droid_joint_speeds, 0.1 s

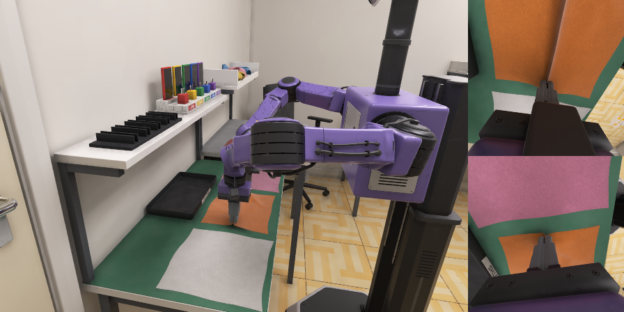R joints 100 36 62 109 68 79 140, 445 -114 749, 0 0 -100, -100 1 0, 2. L joints 100 33 62 106 -66 -78 2, 453 101 748, 0 0 -100, -100 1 0, 2. Torso joints 647. Base. Camera 309 873 1254, 18 -92 -35, -98 -19 2

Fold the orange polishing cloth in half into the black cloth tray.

[0.14, 0.08, 0.04, 0.12, 0.03, 0.07, -0.01, 1.00, 0.14, 0.05, 0.04, 0.09, 0.15, -0.11, 0.03, 1.00, 0.003, 0.000, 0.000, 0.00]
